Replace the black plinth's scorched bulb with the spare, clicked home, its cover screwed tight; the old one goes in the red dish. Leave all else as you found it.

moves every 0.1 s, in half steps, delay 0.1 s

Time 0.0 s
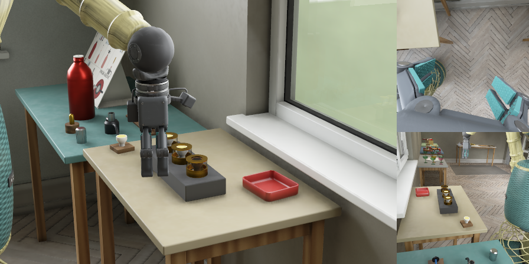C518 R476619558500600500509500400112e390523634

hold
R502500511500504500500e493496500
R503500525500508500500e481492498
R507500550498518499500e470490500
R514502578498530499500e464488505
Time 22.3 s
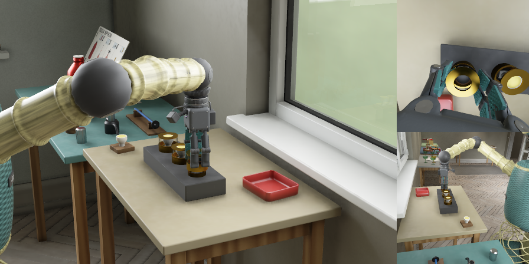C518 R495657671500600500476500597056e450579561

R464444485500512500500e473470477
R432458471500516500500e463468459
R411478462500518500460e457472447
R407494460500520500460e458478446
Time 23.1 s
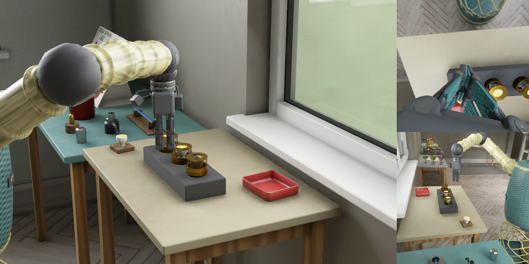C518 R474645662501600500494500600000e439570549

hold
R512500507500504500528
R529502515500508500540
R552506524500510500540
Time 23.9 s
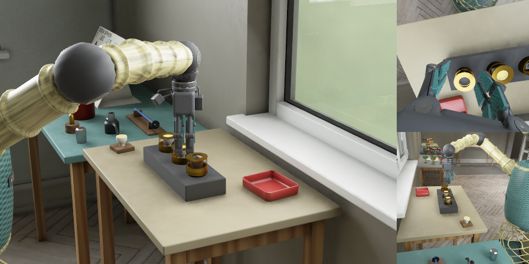C518 R491648669499600500504500600081e446573560

R518548509500506497500e518518513
R506546502
R502540501
R499530502
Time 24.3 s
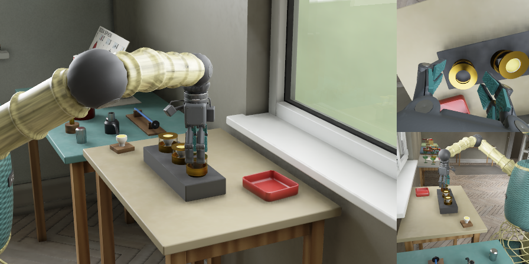C518 R495656671500600499508501600080e449575563

R500518500
R500508500
hold
hold
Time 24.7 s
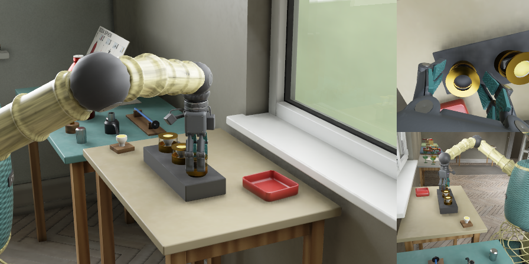C518 R495661671500600500508500600080e450577563

R499500502500500500460
R499500502500500500460
R500500500500500500460
R500500500500500500460
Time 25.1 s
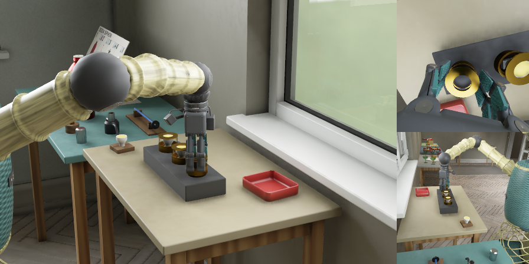C518 R495661671500600499508501600056e450577563

R500500500500500500490
R500500500500500500490
R500500500500482500490
R499500502500450500500e508524489
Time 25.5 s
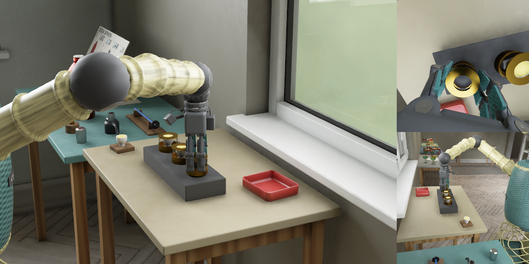C518 R495661671500600500504500600056e450577563

R499496502500442500500
R500492500502464501490
R502490501500486500490
R499490502500494500490
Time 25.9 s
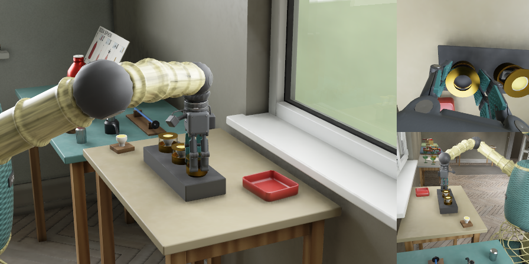C518 R495661671500600500480500598057e451580561

hold
hold
hold
hold
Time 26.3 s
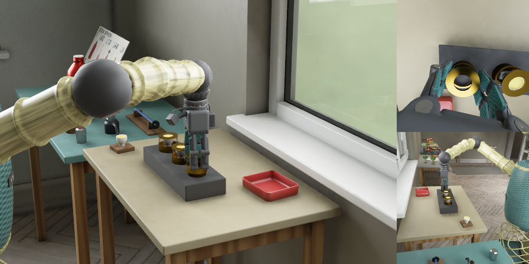C518 R495659671500600500478500598056e451580561

hold
R500498500
hold
R501498498
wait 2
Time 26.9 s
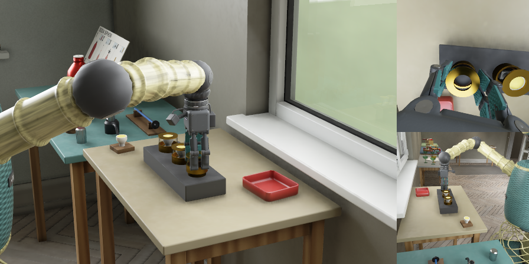C518 R495660671500600500478500598056e451580561

hold
R499488502
R499472502
R497450500500502500500
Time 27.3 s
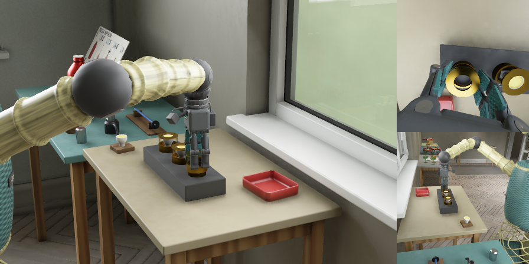C518 R495657671500600500478500598056e450579561

R490436497500504500500e483476492
R462442484500510500500e474472475
R433458469500516500500e463468457
R412476461500520500500e456472446
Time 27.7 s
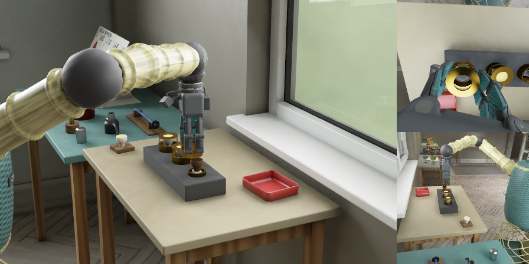C518 R489646669500600500484500599056e447574559

R404494457500520500500e457478445
R407520460499520502500e464488448
R418542466500520503500e474498458
R449570478500520503500e494512478
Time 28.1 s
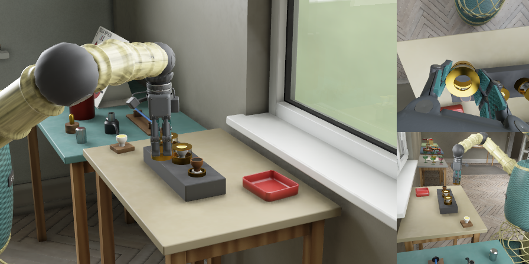C518 R468649659501600500500500600056e436569545

R479586491499520502500e514520498
R494586498499518502500
R500576500500518500500
R498558499500514500500
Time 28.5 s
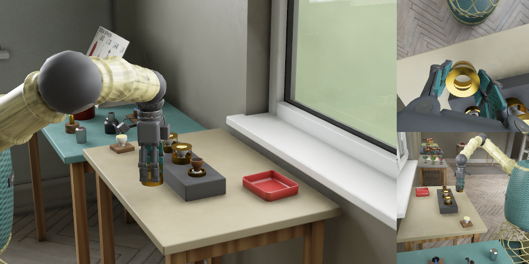C518 R465666658500600500515500599056e440573546

R500548500e515518506
R500534500e512516501
R500522500e507510500
hold
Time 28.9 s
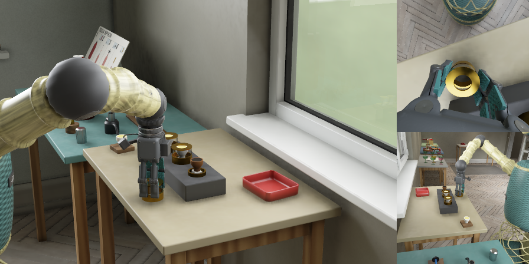C518 R465674658500600500518500598056e442576547

R499502502
hold
hold
R500500500500502500524
hold
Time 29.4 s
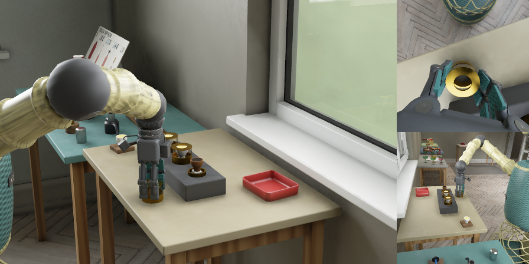C518 R465675658500600500517500598056e442576547

hold
R499500502
R499492502
R500476500
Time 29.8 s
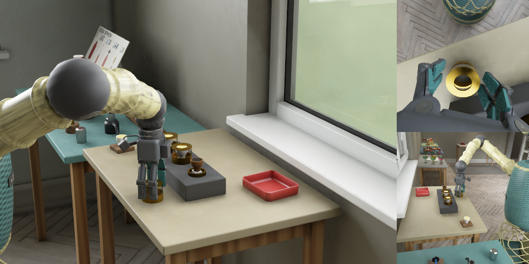C518 R465675658500600500518500598080e442576547

R500450500501504498500
R499424502500514500500e474468491
R503404502500540500500e467454497
R511398506500572500500e457438507
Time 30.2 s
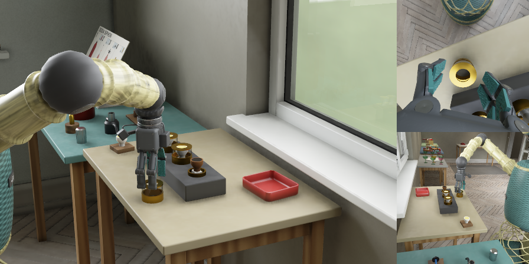C518 R465665658500600500523500597080e439572546

R531414516500594500493e464436531
R564444531500604500500e484444558
R590474541500604500488e504456578
R600492543498604499500e512466587
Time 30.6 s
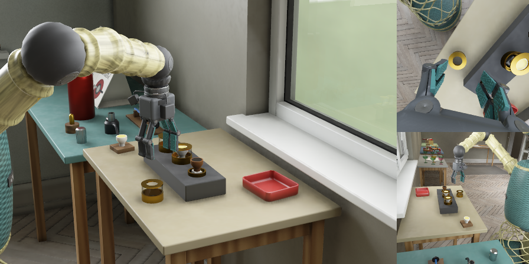C518 R472647661500600500577500564074e432559552

R590500541500602497493e510472586
R575510534501602498500e505474579
R550520523501586498500e502478564
R523526510500556497500e499488537
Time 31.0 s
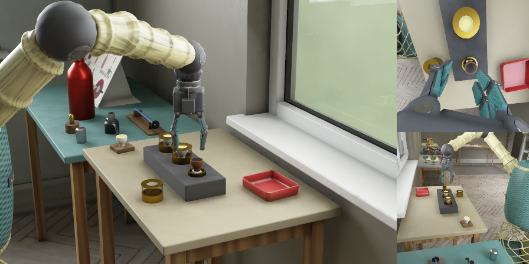C518 R492646670499600500600501490057e434552570

R506522502500528497500
hold
hold
R499500502500500500500
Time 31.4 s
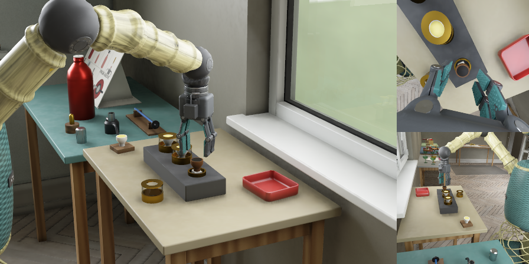C518 R495651671500600500593500464057e434551576

hold
R500506500
R499516502
R499526502
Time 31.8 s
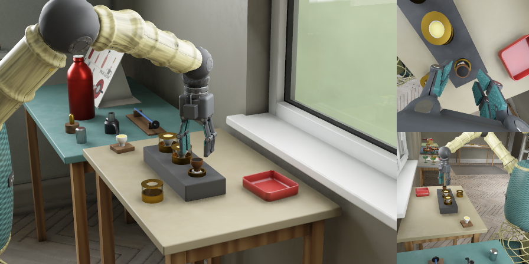C518 R495651671500600500593500464057e435551576

R499534502
R499536502
R500532500
R500522500
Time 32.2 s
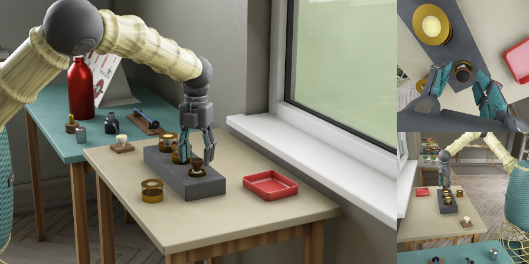C518 R495658671500600500593500464057e436553577

R500514500
R500508500
R500504500
hold
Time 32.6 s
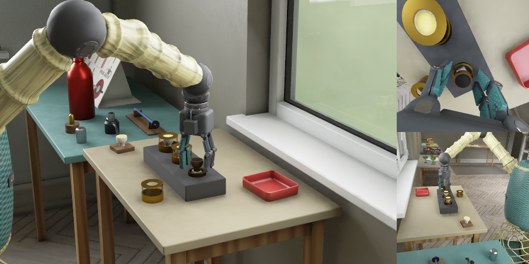C518 R495662671500600500593500464057e437554578

R500500500500500500460
R500500500500500500460
R500500500500500500460
R499500502500500500462
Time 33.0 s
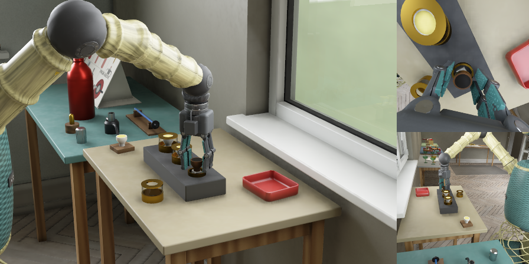C518 R495662671500600500593500464031e437554578

hold
hold
R500500500
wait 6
R500498500
R500494500
R500488500e500500493
R499484502
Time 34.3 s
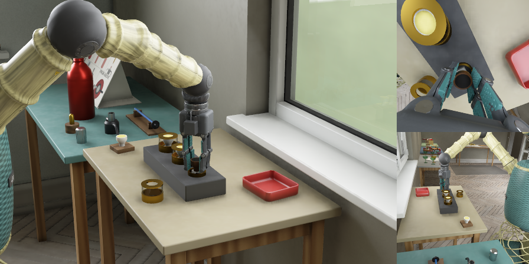C518 R495662671500600500593500464031e438554578

R499476502
R499480502
R500480500
R500476500
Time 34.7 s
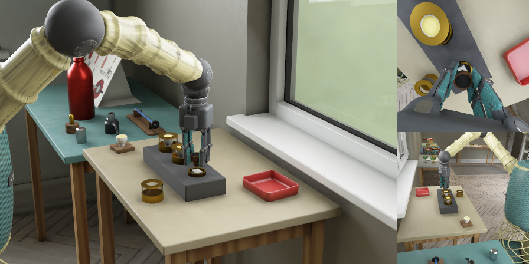C518 R495657671500600500593500464031e437553577

R499476502
R499482502
R500492500
hold
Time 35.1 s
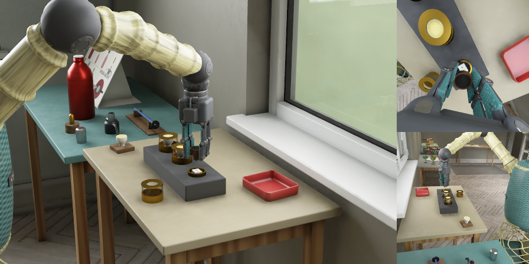C518 R495653671500600500593500464031e435551577

hold
hold
R499484502
R504468501500498500500
R526458499e500502497
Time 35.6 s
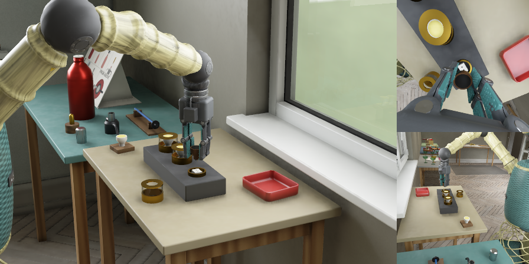C518 R495652671500600500593500464031e434551577

R553460500500498500500e512514504
R580478500500496500500e528526516
R594492501e539534527
R603500500498498499500e543540533
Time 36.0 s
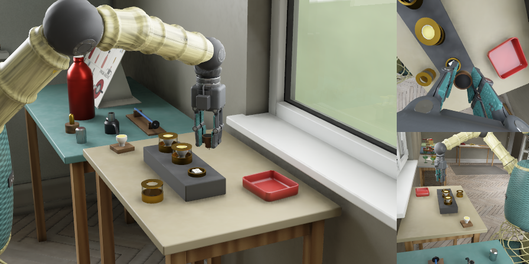C518 R508644671500600500594500466031e439555579

R606502500500498497500
R606502500500496497500
R604506499
R590530501501498498500
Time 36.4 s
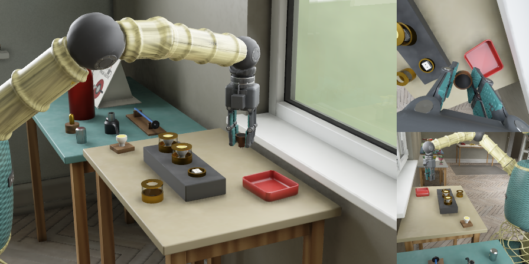C518 R528644671500600500595500468031e446562586

R573554500501498498500e541558529
R546566499500496497500e534550515
R520564500
R504548501
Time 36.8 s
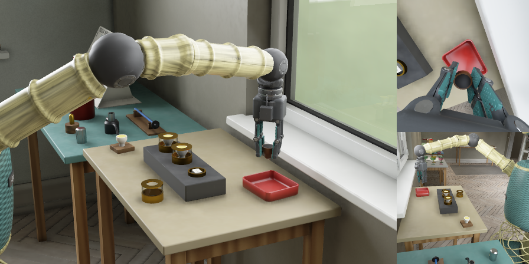C518 R544654670499600500595501470031e455574593

R499532502500498500500
R498516499
R500504500
R500498500
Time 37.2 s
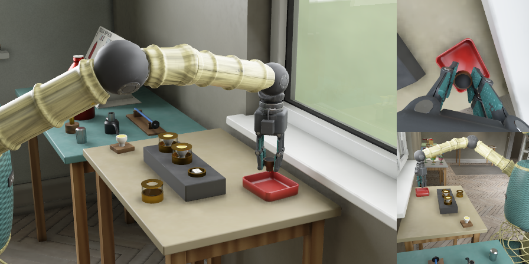C518 R544662670500600500596500471031e456577593

hold
R500502500
R500510500
R500522500
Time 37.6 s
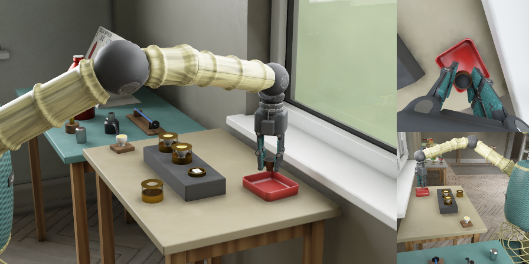C518 R544662670500600500596500471031e457577593

R500534500
R500540500
R499538502e508518496
R499532502
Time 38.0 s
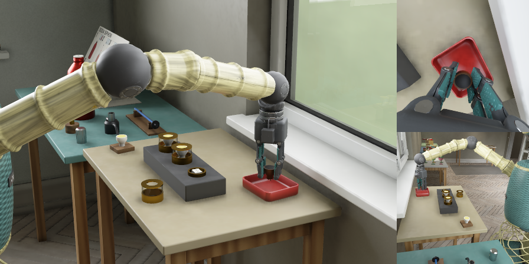C518 R544669670500600500596500471031e458579593

R500522500
R500512500500500500517
R499506502
hold
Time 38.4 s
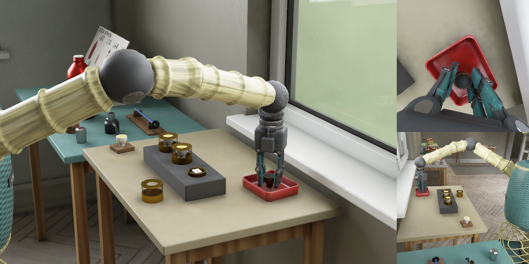C518 R544674670500600500596500471036e459582593

hold
hold
hold
hold
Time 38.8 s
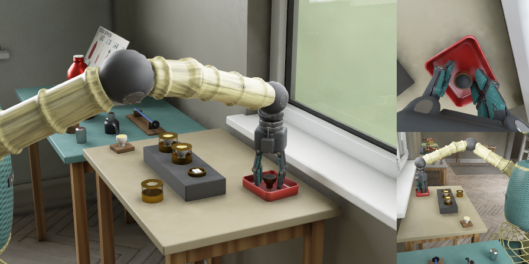C518 R544674670500600500596500471048e459582593

R500482500
R498462499
R497432500
R496410502e481466498
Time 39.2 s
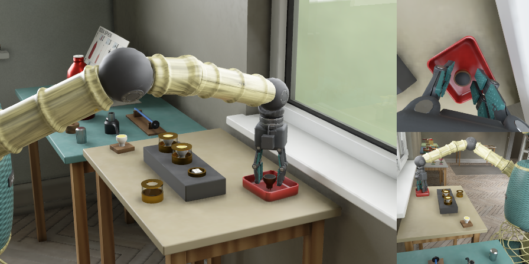C518 R544671670500600500596500471048e458580593

R488400509500502500500e478462499
R477402517500502500503e475456503
R450432540500506500500e471454508
R424464558500510500507e469454514
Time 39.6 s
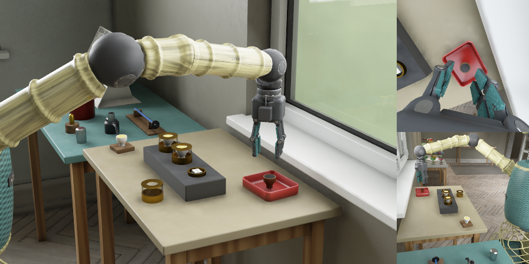C518 R542650672500600500595500470050e453571593

R413488565500514500500e471456518
R410496565500516500506e472458524
R409500567500518500500e472462527
R408502568500520500506e473464532
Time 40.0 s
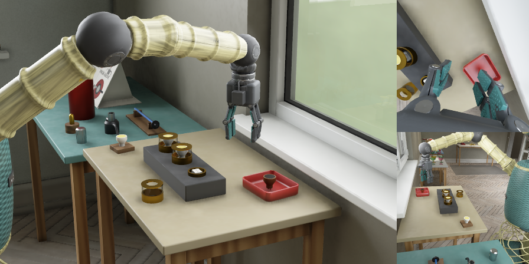C518 R524645685501600500592499461064e447561597

R411502568500520503500
R411500568502518501507
R408500568500518500500
R409498567500518500506e467468543
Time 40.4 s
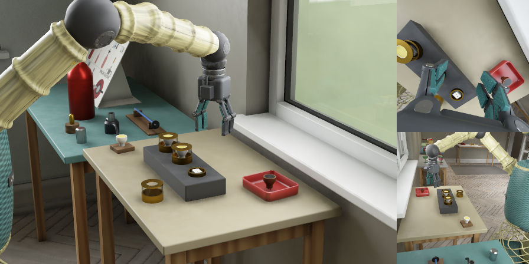C518 R504646700501600500585499448078e440553605

R411500568502518501500
R412500566502518501506
R409500567502518501500
R414500563500516503500e471480545
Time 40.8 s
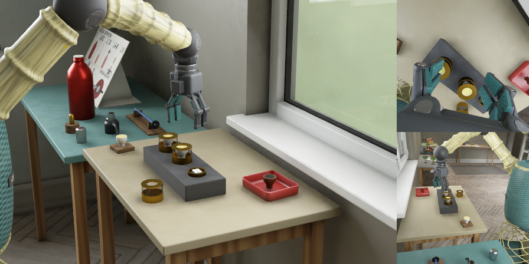C518 R485646715501600500577499436091e432546615

R448500538499510502500e501504516
Re531526483
R501502498502500501500e545536467
Re547540465
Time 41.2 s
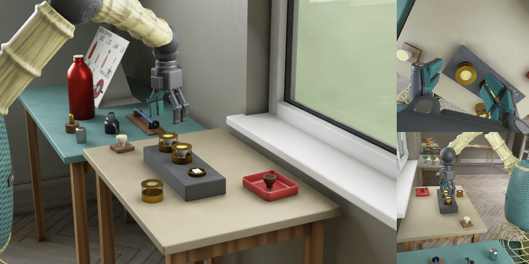C518 R473646724501600499572499430091e433547618

Re546542469
Re545544471
Re542544474
R499500502500500500504e540546477
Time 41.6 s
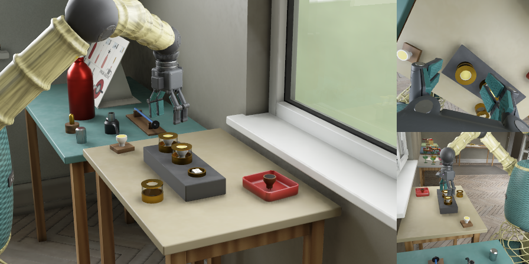C518 R473646724500600500572499430091e440554613

R474500521500506500500e520526503
R437502547500514500500e492496537
R412500566500516500500e474476558
R407498570500518500500e466472565
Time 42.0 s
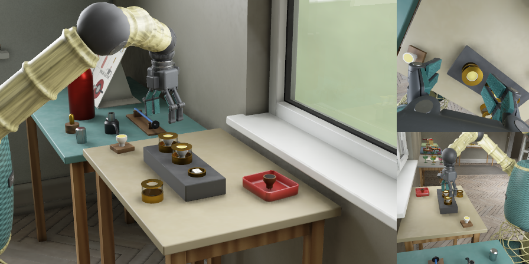C518 R464646730500600500567500426095e442557618

R410500565500518500500e465476566
R410502565500518500500e465478566
R412508566502514501500e465482566
R413518565502510501500e468490566
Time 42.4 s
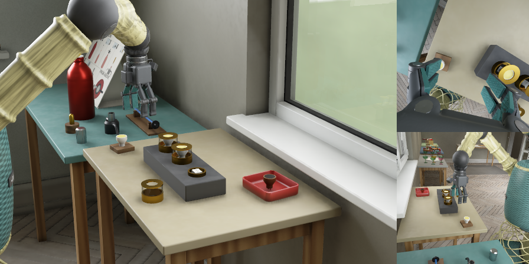C518 R447646743501600499558499418095e436553629

R434536548500508500500e479504557
R460554530
R481554515
R494540505
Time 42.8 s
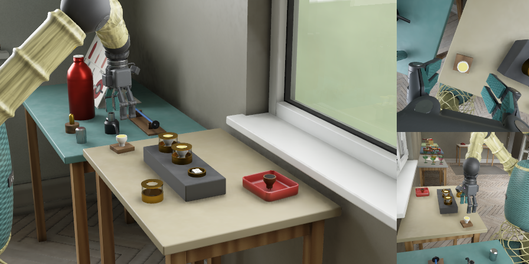C518 R432653754501600499553499415095e431553642

R498522499
hold
hold
R500500500
